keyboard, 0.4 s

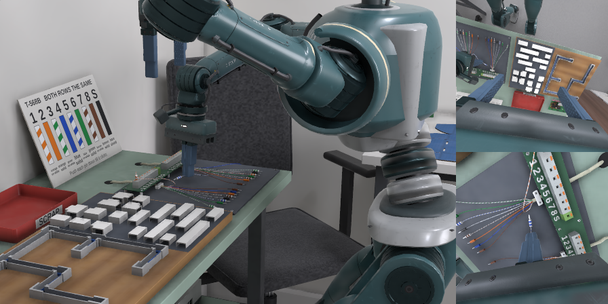R -87 546 1626, -6 100 -7, -82 -1 58, 0. L -109 250 1339, 0 100 0, -35 0 -94, 110. Base. Camera 1376, 0 29 96, 100 -1 0

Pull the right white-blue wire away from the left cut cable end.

R> d14 r2 s4 k1 q15
